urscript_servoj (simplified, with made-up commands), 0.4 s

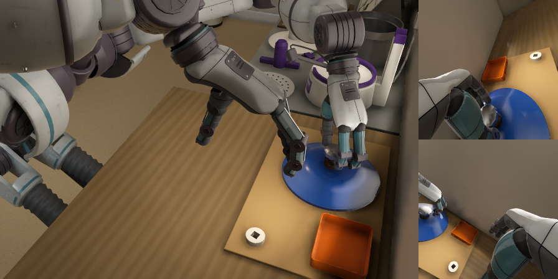R joints 28 133 35 118 107 -60 53, 658 -238 268, 0 0 -100, 100 0 0, 119, tips 21 -14 152, 30 130 154, 6 130 155. L joints 142 41 -91 101 97 -59 5, 784 29 85, 1 1 -100, -56 83 0, 56, tips 22 -20 153, 30 -96 154, 6 -96 154. Torso joints 228. Base. Camera 785 -699 676, -29 71 -64, 93 38 -1
right: servoj([0.4856, 2.3224, 0.6107, 2.0600, 1.8635, -1.0421, 0.9246])
right: rq_move(0)
right: set_thumb([0.021, -0.014, 0.152])
right: set_index([0.030, 0.130, 0.154])
right: set_middle([0.006, 0.130, 0.155])
left: servoj([2.4734, 0.7158, -1.5902, 1.7642, 1.6876, -1.0237, 0.0935])
left: rq_move(136)
left: set_thumb([0.022, -0.020, 0.153])
left: set_index([0.030, -0.096, 0.154])
left: set_middle([0.006, -0.096, 0.154])
set_torso([0.228])
set_base([0.000, 0.000, 0.0000])

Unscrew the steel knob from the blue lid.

right: servoj([0.4854, 2.3216, 0.6097, 2.0607, 1.8627, -1.0417, 0.9244])
left: servoj([2.3435, 0.6274, -1.4340, 1.5241, 2.0663, -1.2769, -0.7483])
left: set_thumb([0.022, -0.019, 0.153])
left: set_index([0.030, -0.095, 0.155])
